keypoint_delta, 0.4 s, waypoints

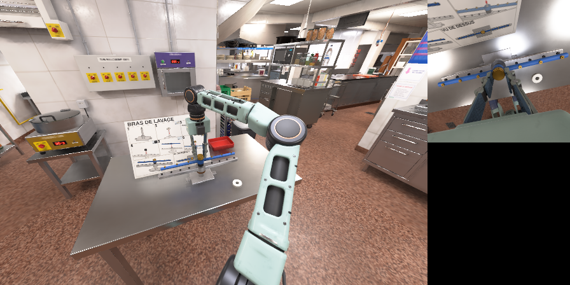R -66 404 565, 1 100 -1, 93 -1 36, 31. Base. Camera 551, 0 51 86, 100 0 0

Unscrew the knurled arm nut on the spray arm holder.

R500497501483500530514499470 B500500500
